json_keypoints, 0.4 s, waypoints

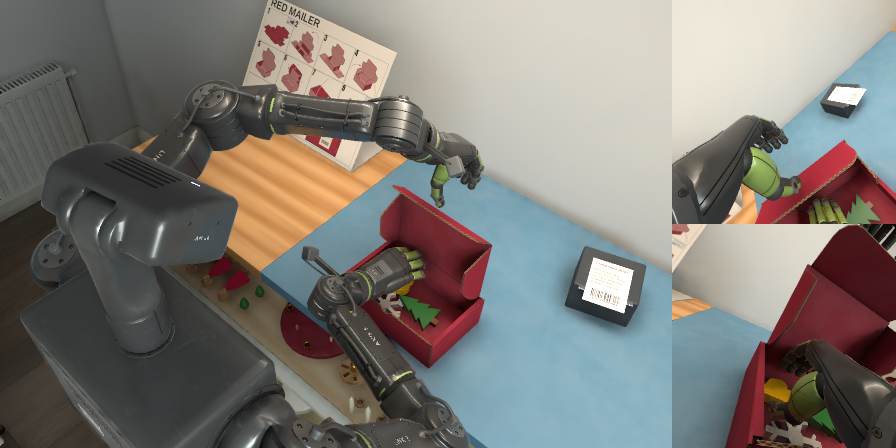R 550 19 901, 55 7 -83, 82 -25 52, 53, tips 15 13 124, 21 81 125, 4 81 126, -12 82 121, -28 83 109. L 597 -52 1140, 10 -6 -99, -98 19 -11, 53, tips 15 -13 124, 21 -81 125, 4 -81 125, -13 -81 121, -27 -83 109. Base. Camera -141 -454 1893, 51 47 -72, 68 -74 0
{"right": {"points": [483.4, 11.5, 1001.1, 519.8, 28.6, 882.2, 579.4, 10.2, 920.3], "thumb": [14.9, 12.6, 124.2], "index": [20.9, 80.5, 125.1], "middle": [4.1, 80.8, 125.6], "ring": [-12.2, 81.6, 121.3], "little": [-27.9, 83.0, 109.4]}, "left": {"points": [584.5, -45.4, 1259.1, 561.2, -45.5, 1135.9, 632.2, -59.2, 1144.0], "thumb": [15.4, -13.2, 124.4], "index": [21.3, -80.8, 125.0], "middle": [3.8, -81.0, 125.0], "ring": [-12.6, -81.2, 121.3], "little": [-27.5, -83.1, 108.9]}, "base": [0.0, 0.0, 0.000]}

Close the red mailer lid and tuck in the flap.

{"right": {"points": [472.7, -11.0, 1062.3, 501.7, 12.4, 942.4, 564.3, -6.2, 976.6], "thumb": [15.0, 12.0, 124.2], "index": [20.9, 80.0, 125.1], "middle": [4.1, 80.8, 125.5], "ring": [-12.2, 81.5, 121.3]}, "left": {"points": [584.7, -45.3, 1259.1, 561.3, -45.3, 1135.9, 632.5, -59.1, 1144.0], "thumb": [15.5, -12.9, 124.4], "index": [21.3, -81.0, 125.0], "middle": [3.8, -80.4, 125.0], "ring": [-12.6, -81.0, 121.3], "little": [-27.6, -83.1, 108.9]}}
